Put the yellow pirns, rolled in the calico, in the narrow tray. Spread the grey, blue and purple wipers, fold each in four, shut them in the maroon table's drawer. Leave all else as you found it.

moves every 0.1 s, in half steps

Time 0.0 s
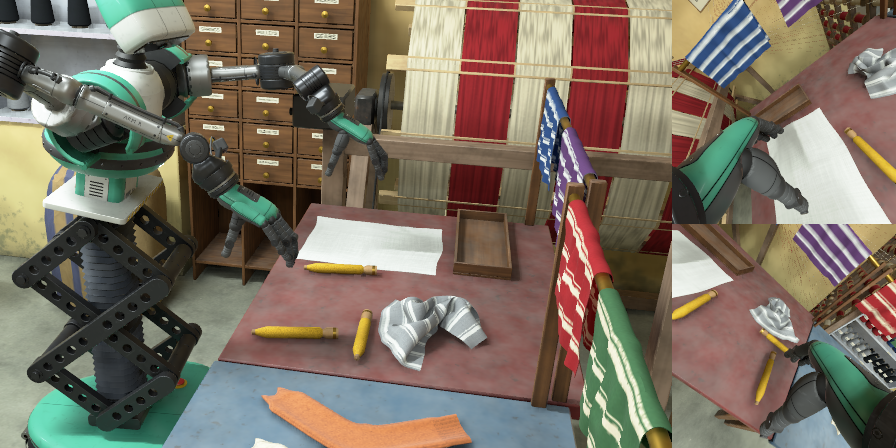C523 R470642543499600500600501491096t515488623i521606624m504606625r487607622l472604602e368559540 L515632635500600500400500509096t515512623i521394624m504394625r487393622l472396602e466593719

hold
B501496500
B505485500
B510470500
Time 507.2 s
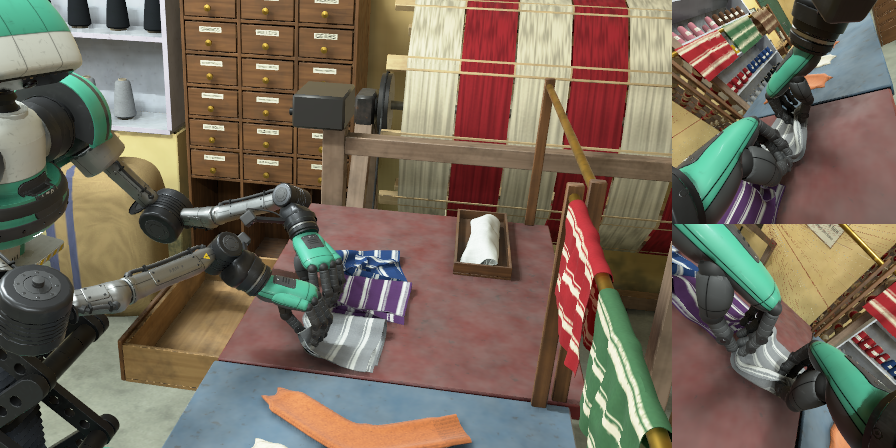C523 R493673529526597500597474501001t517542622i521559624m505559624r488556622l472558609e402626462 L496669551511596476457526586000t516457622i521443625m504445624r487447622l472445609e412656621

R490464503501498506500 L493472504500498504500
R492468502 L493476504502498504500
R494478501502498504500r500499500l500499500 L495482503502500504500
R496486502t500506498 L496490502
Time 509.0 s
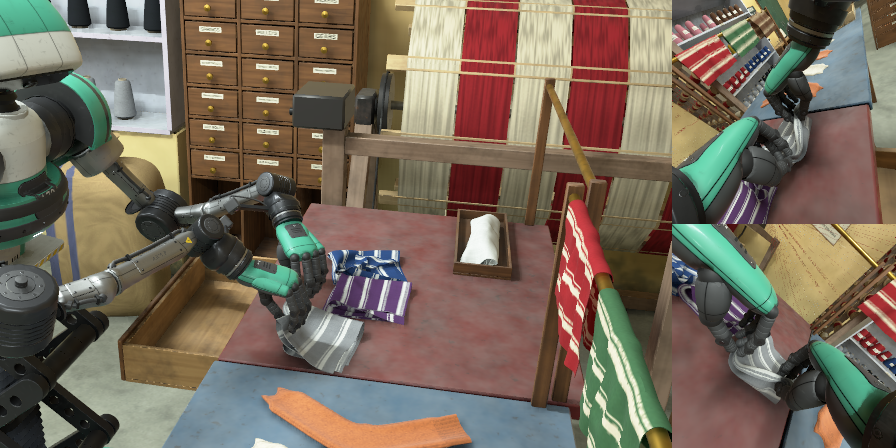C523 R483667529522598501598478501000t516542622i521558625m504556625r488553622l472555609e399624457 L486665551508597477456524586000t515457622i521443625m504445624r487447622l472445609e408658624

R461510498500502500500t500509497e484502483 L461512496
R461514498499502498500 L463514499499502498500
R463516499i499492497 L465516498499504498500
R463520499499502498500r500499500 L466518500499504498500
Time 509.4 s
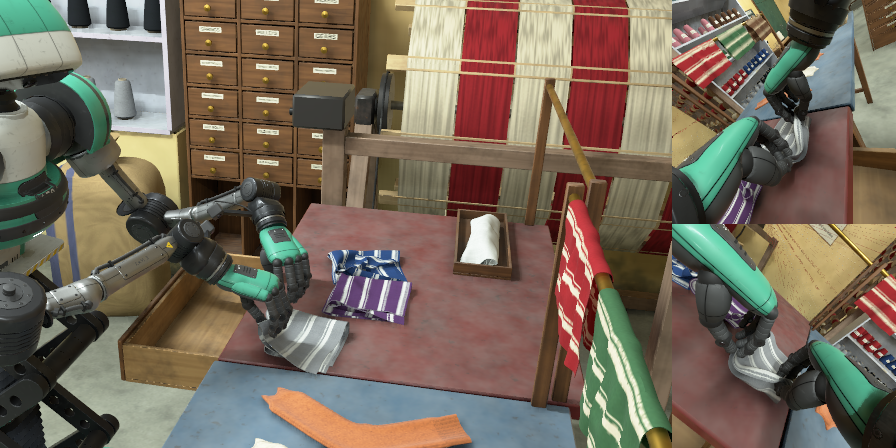C523 R475670529523597501597477500000t517542623i521558625m504556625r488553622l472554609e396626454 L479668551509597476457525587000t515457622i521443625m504445624r487447622l472445609e402661626

R468520499498502496500l500499500 L468518499499504498500e469516505
R468520499500504496500 L468520499498502496500
R469518501 L470518498498502496500
R470518500499502498500 L473516501501502497500
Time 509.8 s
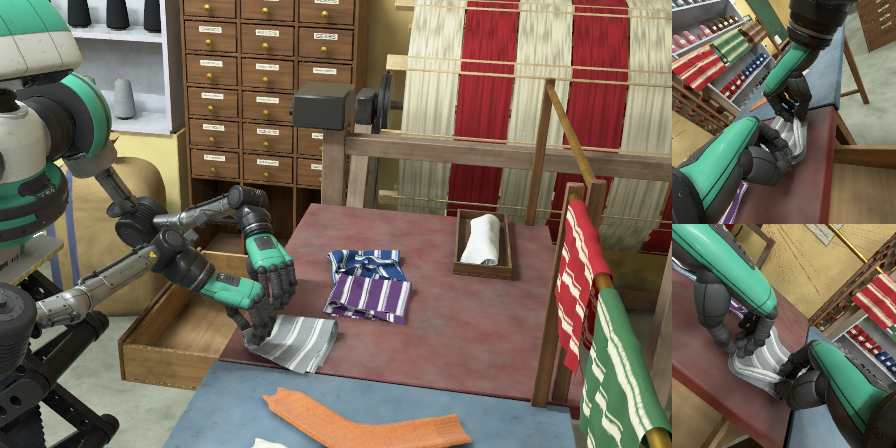C523 R469674528526597500597474498000t516542623i521558625m504556625r488552622l472554609e392629453 L473672550511596475459527587000t515457622i521443625m504445624r487447622l472445609e396664628

R478514501499502498500 L479512500501502497500
R485510501 L486510499499502498500
R491504500 L491506500
R497502499
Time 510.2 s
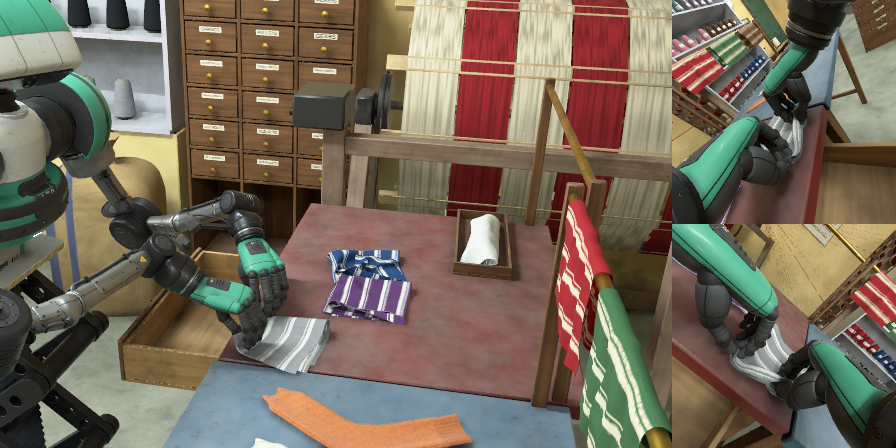C523 R465676529526596499596474497000t516542623i521558625m504556625r488552622l472553609e391630452 L469674550512596475461528588000t515457622i521443625m504445624r487447622l472445609e393665629

hold
hold
hold
R496498500499498503500t500508497i500493498m500498499r500501500l500501500
R493498499500496504500t499502500i500497499m500500499r500504500l500504500
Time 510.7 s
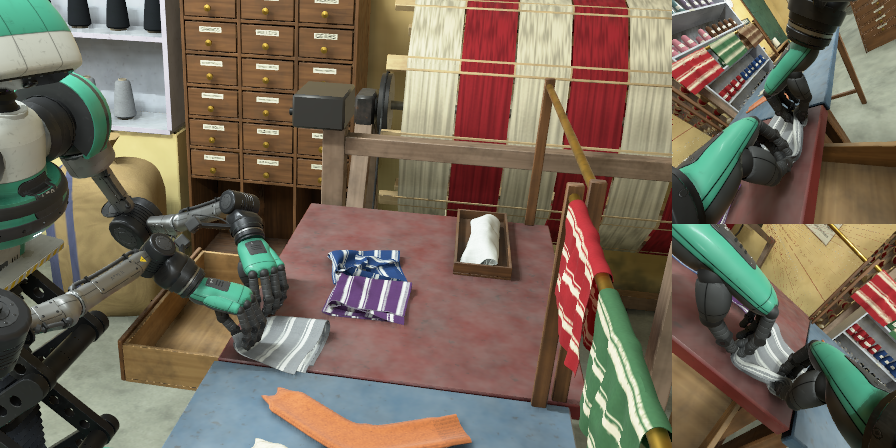C523 R465676528525597499597475498000t516542623i521558625m504556625r488552622l472554609e391630452 L469674551511596475461528588000t515457622i521443625m504445624r487447622l472445609e393665629

R491494500499496507500t499490501i500505500m500508500r500513500l499511501
R491492500500498509500t499492502i500502500m500504501r500508500l500507500
R491486500501500511500t499486501i500508500m500508501r500508499l500508500e508484498
R493484499500500509500t499495500i500502500m500502500r500502500l501503500
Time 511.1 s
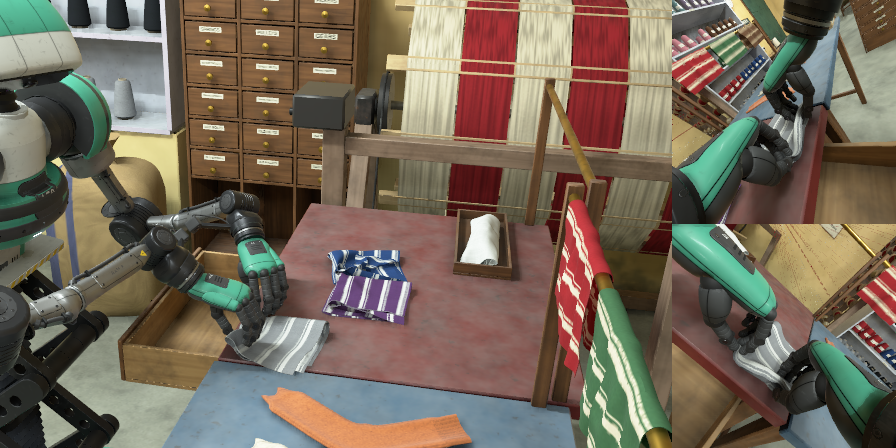C523 R463674528519598500598481499017t515531624i521563625m504563626r488562621l472564609e391628451 L469674551511596475461528588000t515457622i521443625m504445624r487447622l472445609e393665629

R499486498499496507500t500492500i500507500m500506500r500507500l500508500
R505490497500492504500t500490500i500510500m500510500r500510500l500511500
R515490494499486503500t500486500i500514500m500513500r500510500l500513500
R521488493499480503500m500511500r500511500l500511500
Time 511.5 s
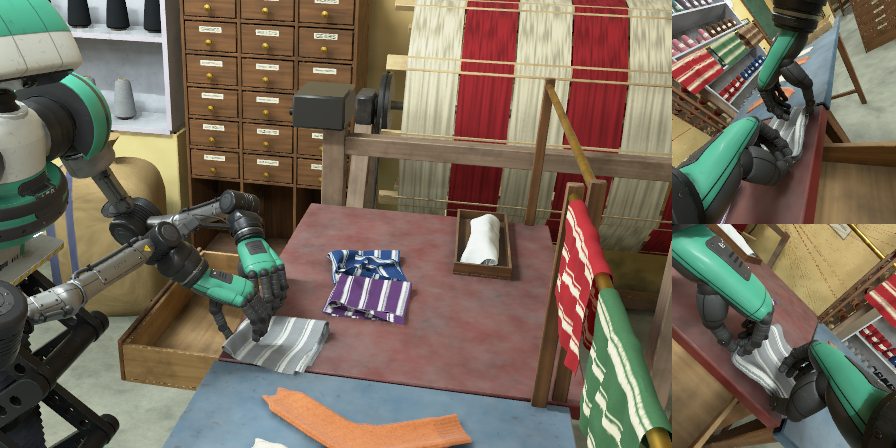C523 R464672528516599501598484506040t515519624i521575625m504574625r488573622l472576609e391626450 L469674551511596475461528588000t515457622i521443625m504445624r487447622l472445609e393665629

R529484491498472505500
R533482489498468505500
R535480488498466505500
R533480489498466505500
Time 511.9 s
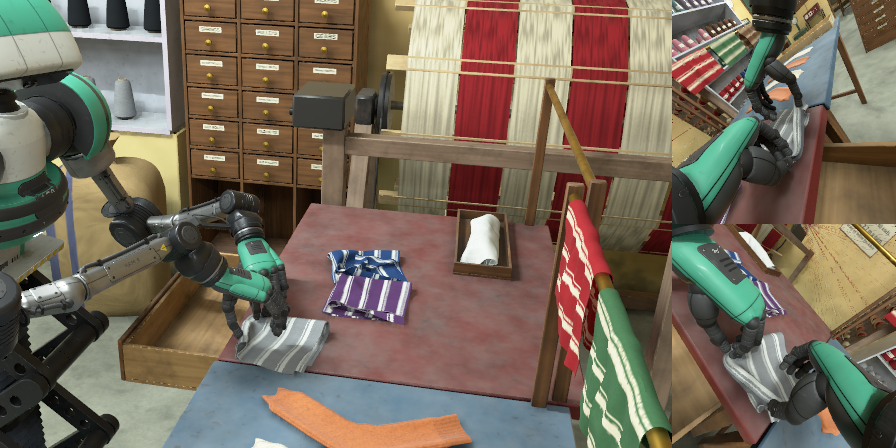C523 R471669526512599502595488528048t515515624i521578625m504578625r488579622l472580609e392621448 L469674551511596475461528588000t515457622i521443625m504445624r487447622l472445609e393665629

R533480489498466505500
R532482492498466505500
R533486498498466505500e518474508
R531488504498466505500
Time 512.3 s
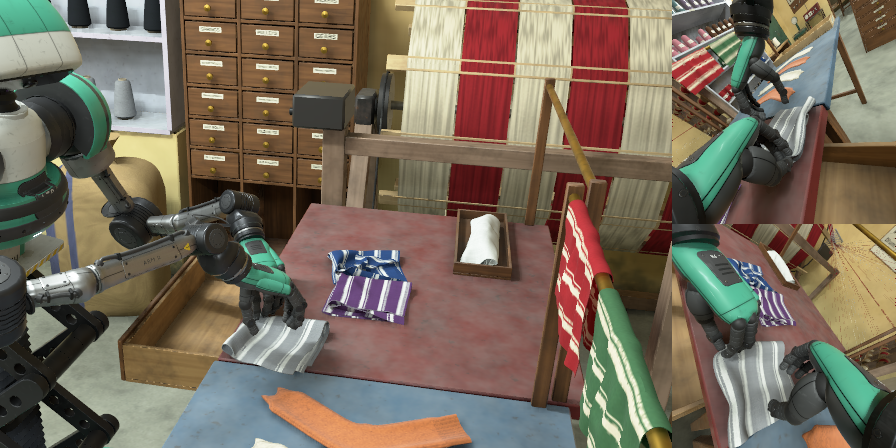C523 R477666525507600503586493550048t515515624i521578625m504578625r488579622l472580609e394616449 L469674551511596475461528588000t515457622i521443625m504445624r487447622l472445609e393665629

R531490511497468504500 L500500500503500501500
R528494519497468504500 L500500500504498503500
R528498528496466505500 L500498500504498503500
R527502533496466505500 L499498498504498503500
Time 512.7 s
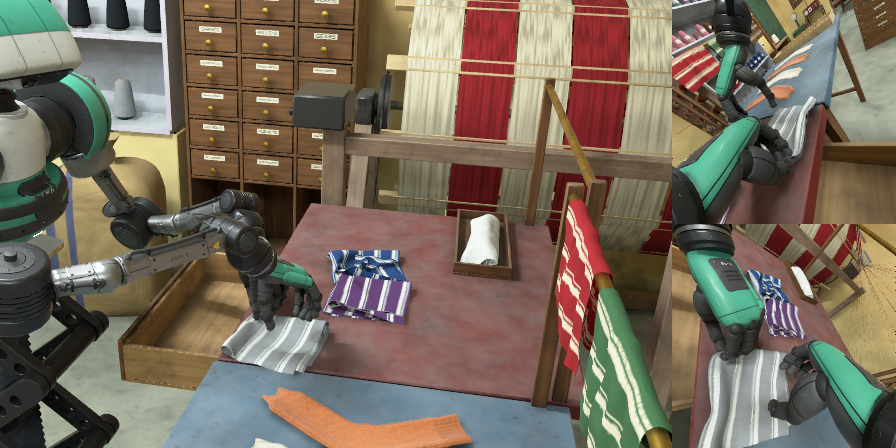C523 R483665529503600502572497569048t515515624i521578625m504578625r488579622l472580609e400614454 L469674551510597477459525588000t515457622i521443625m504445624r487447622l472445609e393665629

R524504541495466503500 L499500498505498502500
R524504541495466503500 L500500500505496502500
R524506544495466503500
R525506543495468503500 L500498500504498503500
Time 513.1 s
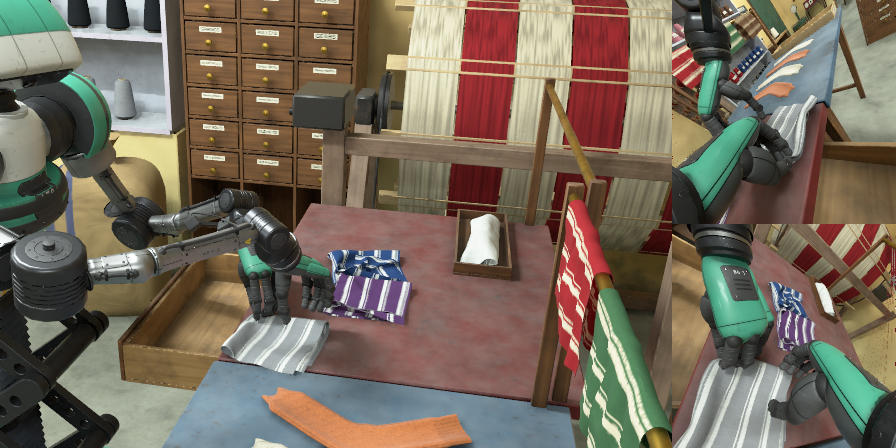C523 R488666537500600499554501584048t515515624i521578625m504578625r488579622l472580609e408615466 L469674551510598480457522588000t515457622i521443625m504445624r487447622l472445609e394665628

R524506544495468503500 L499500498505498502500
R524504541495468503500 L501500497505498502500
R521504539495470503500 L502498499504498503500
R518504534495474503500 L500498500504498503500
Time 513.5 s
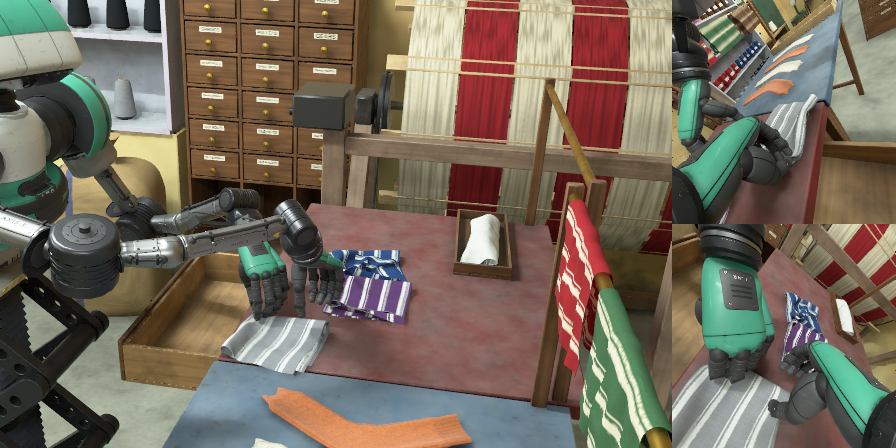C523 R493667545498600495534505594048t515515624i521578625m504578625r488579622l472580609e415615481 L470674550508598483456518588000t515457622i521443625m504445624r487447622l472445609e396664628

R513504525496480502500 L498500501503498501500
R506502515498488501500
R501500506
R501498502499498498500
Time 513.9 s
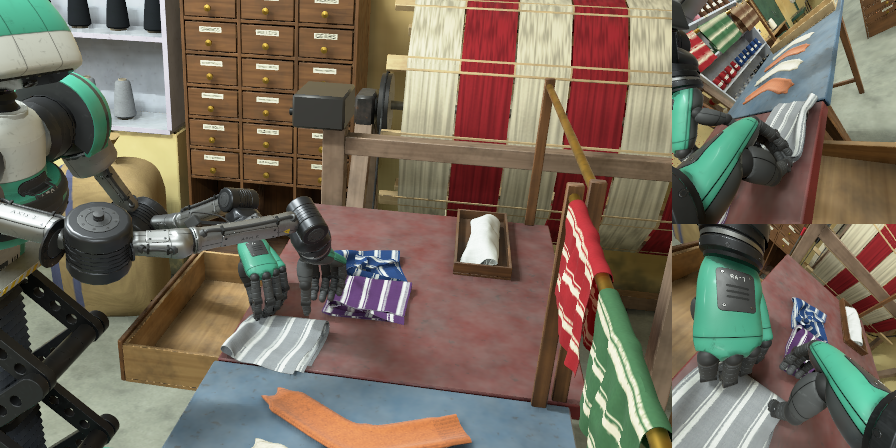C523 R494668548498600494527507596048t515515624i521578625m504578625r488579622l472580609e417614490 L469674551508598484455518588000t515457622i521443625m504445624r487447622l472445609e396664628

hold
hold
hold
R498508488504502498500t500501500i500499500m500499500r500499500l500499500
R496516480506500499500
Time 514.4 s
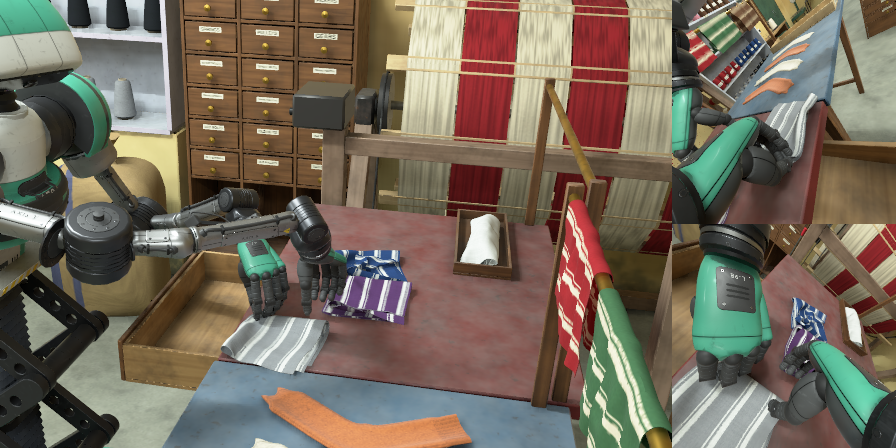C523 R494668548499600494527506596048t515515624i521578625m504578625r488578622l472580609e417614489 L469674551508598484455518588000t515457622i521443625m504445624r487447622l472445609e396664628

R497524481504500500500
R499524494
R500528500
R500526500
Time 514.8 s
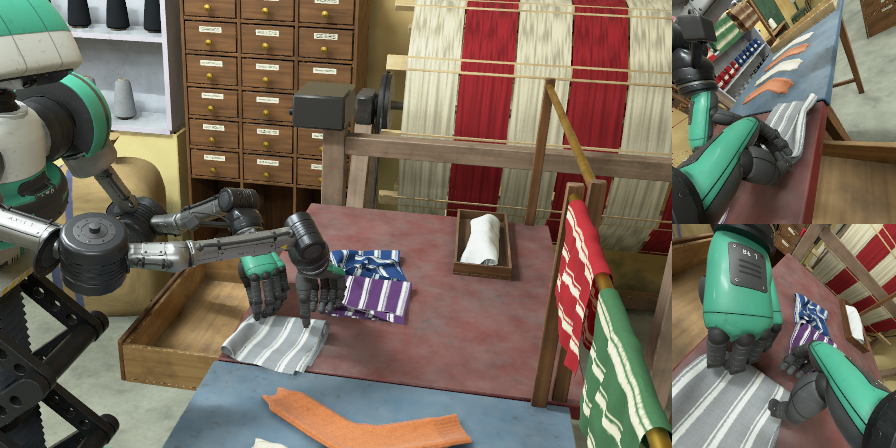C523 R494673545499600496527504596046t515516624i521577625m504578625r488578622l472580609e416617488 L469674551508598484455518588000t515457622i521443625m504445624r487447622l472445609e396664628

R500522500e499504503
R499518498e500502500
R500510500
L500498500
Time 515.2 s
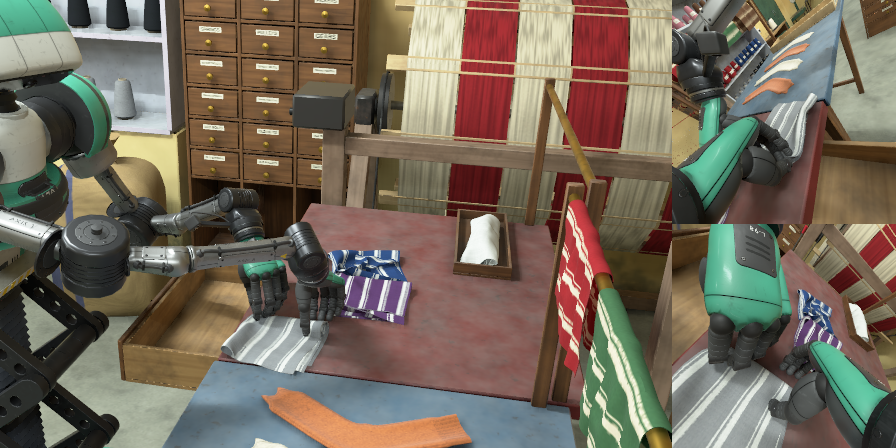C523 R494677545499600496527504596046t515516624i521577625m504578625r488578622l472580609e416618489 L469674550508598484455518588000t515457622i521443625m504445624r487447622l472445609e396664628

hold
hold
hold
R498504501
R498506501
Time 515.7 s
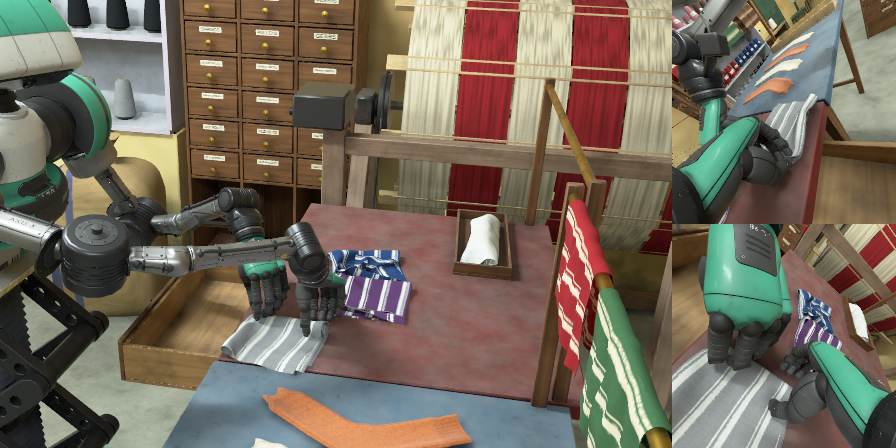C523 R494677545499600496527504596046t515516624i521577625m504578625r488578622l472580609e416618489 L469674550508598484455518588000t515457622i521443625m504445624r487447622l472445609e396664628

R500508500
R500508500t500502500i500498500m500498500r500498500l500498500
R499508498t500504500m500499500r500494500l500494500
R499508494t501509499i500496499m500498499
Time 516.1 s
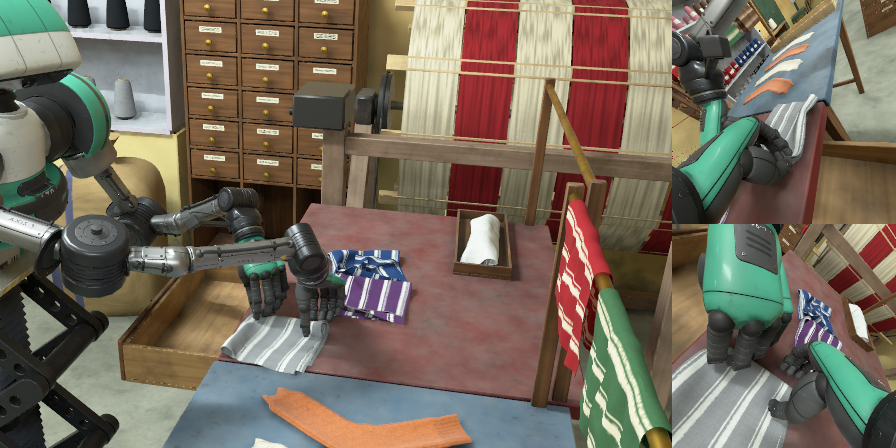C523 R494677546499600496527504596045t515516624i521576625m504576625r488576622l472577609e416619489 L469674550508598484455518588000t515457622i521443625m504445624r487447622l472445609e396664628

R498508492t501514498i500493499m500497499
R498508492498500501500t501510499i500494500r500498500l500498500
R497508495498500501500t501511499i500495500m500497500r500498500l500498500
R497508495t501505500m500497500r500497500l500497500
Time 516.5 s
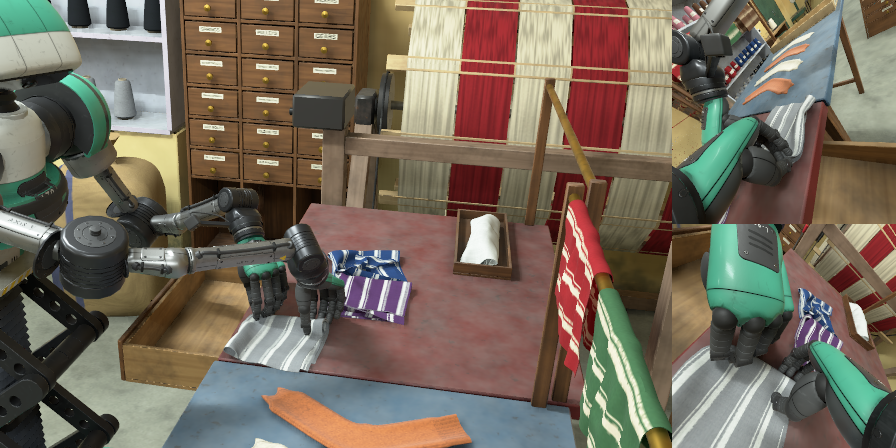C523 R494678544499600496527505596031t515527623i521571625m504573624r488571622l472573609e416619488 L469674550508598484455518588000t515457622i521443625m504445624r487447622l472445609e396664628

R496508493498500501500t501507499i500494499m500496500r500496500l500496500
R498508492t500504499m500496500r500496500l500496500
R498508492496500502500t501507498i500494499m500496500r500496500l501496500
R499506494t501507499i500495500m500496500r500497500
